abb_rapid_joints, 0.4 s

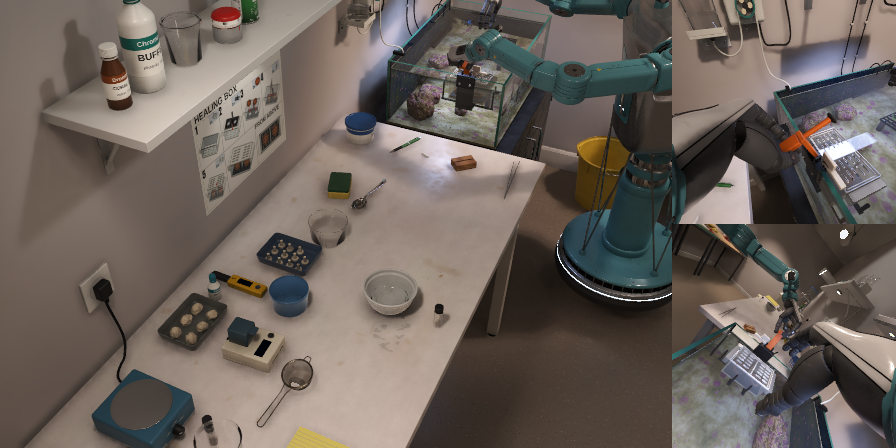R joints 74 44 -31 82 102 -81 -43, 588 -220 253, 12 33 -93, 30 88 35, 88, tips 15 -5 124, 21 98 125, 4 99 125. L joints 98 22 -79 65 97 -49 30, 669 10 211, -19 -54 -82, -94 33 0, 7, tips 15 -31 124, 15 -62 126, 6 -44 74. Torso joints 213. Base. Camera 771 2164 1288, 12 -77 -63, -99 -14 -2
T_ROB_R: MoveAbsJ [73.8,43.5,-30.9,82.0,102.4,-80.9,-42.9], vmax, fine, tool0;
T_ROB_R: g_MoveTo 88.2;
T_ROB_R: Set_thumb [15.1,-4.5,124.4];
T_ROB_R: Set_index [21.0,98.4,125.0];
T_ROB_R: Set_middle [3.9,98.8,125.3];
T_ROB_L: MoveAbsJ [97.9,21.8,-79.0,64.6,97.0,-49.3,30.0], vmax, fine, tool0;
T_ROB_L: g_MoveTo 7.0;
T_ROB_L: Set_thumb [15.2,-30.7,124.4];
T_ROB_L: Set_index [15.3,-61.8,125.6];
T_ROB_L: Set_middle [6.3,-43.5,73.5];
Set_torso [213.2];
Set_base [0.0,0.0,0.0];

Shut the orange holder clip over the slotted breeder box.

T_ROB_R: MoveAbsJ [73.9,43.6,-30.8,82.1,102.4,-81.0,-42.8], vmax, fine, tool0;
T_ROB_R: g_MoveTo 88.5;
T_ROB_R: Set_thumb [15.7,-4.6,124.6];
T_ROB_R: Set_index [20.9,98.4,124.9];
T_ROB_R: Set_middle [3.8,98.7,125.1];
T_ROB_L: MoveAbsJ [99.8,21.3,-81.0,65.6,97.6,-48.6,32.2], vmax, fine, tool0;
T_ROB_L: g_MoveTo 0.0;
T_ROB_L: Set_thumb [15.2,-36.7,122.4];
T_ROB_L: Set_index [16.3,-54.8,123.6];
T_ROB_L: Set_middle [6.4,-43.7,68.4];
Set_torso [212.3];
Set_base [0.0,0.2,0.0];
